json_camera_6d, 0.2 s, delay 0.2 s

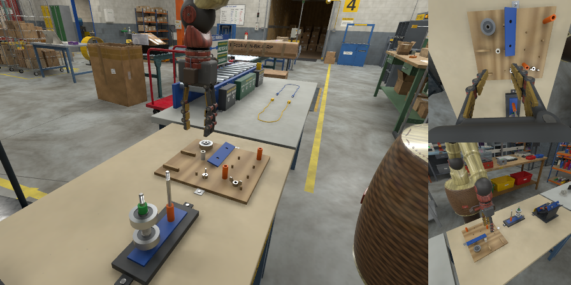R -47 -50 666, -3 89 45, 90 22 -37, 60. Base. Camera 396, 3 -89 -45
{"arm": {"position": [-0.047, -0.050, 0.666], "rotation": [0.433, -0.390, 0.813, 0.901, 0.222, -0.373], "gripper": 0.060}, "base": [0.000, 0.000, 0.000]}

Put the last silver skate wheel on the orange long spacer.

{"arm": {"position": [-0.030, -0.067, 0.762], "rotation": [0.434, -0.396, 0.810, 0.900, 0.226, -0.372], "gripper": 0.060}, "base": [0.000, 0.000, 0.000]}
